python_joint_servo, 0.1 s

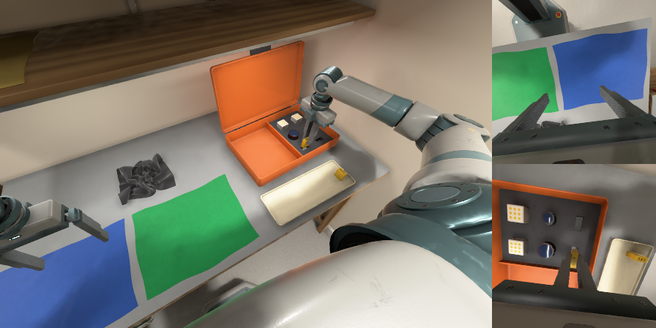R joints 33 67 -35 97 70 -92 -74, 528 -539 872, 1 0 -100, -100 -8 -1, 15. L joints 73 58 -79 134 81 -94 75, 439 268 959, 0 0 -100, 0 100 0, 128. Torso joints 756. Base. Head -28 52. Camera 121 -36 1474, 54 -29 -79, -47 -88 0
right.servo_j([0.579, 1.161, -0.616, 1.694, 1.230, -1.604, -1.298])
right.gripper.move(0.015)
left.servo_j([1.267, 1.009, -1.370, 2.334, 1.414, -1.639, 1.304])
left.gripper.move(0.128)
torso.move(0.756)
base.move(0.000, 0.000, 0.000)
head.move(-0.487, 0.909)

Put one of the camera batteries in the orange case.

right.servo_j([0.577, 1.159, -0.617, 1.691, 1.228, -1.600, -1.299])
right.gripper.move(0.012)
